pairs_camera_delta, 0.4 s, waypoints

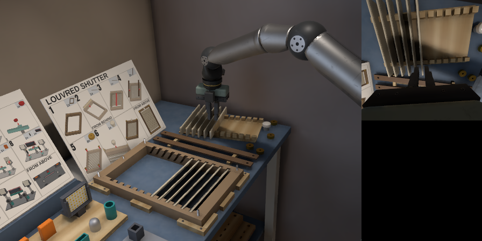R 119 -15 1293, 6 88 47, 93 12 -34, 14. Base. Camera 1459, -8 -89 -45

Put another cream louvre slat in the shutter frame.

position x=+16 y=-4 z=+41 rotation rx=-1.3 ry=+0.0 rz=-0.9
